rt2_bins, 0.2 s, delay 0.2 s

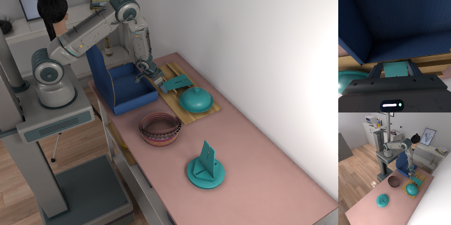R 586 40 31, 41 -2 -91, 5 100 0, 65. Base. Camera 13 -1092 1097, 34 62 -70, 88 -48 0

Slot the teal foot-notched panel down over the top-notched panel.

0 122 111 151 143 122 147 127 128 128 128
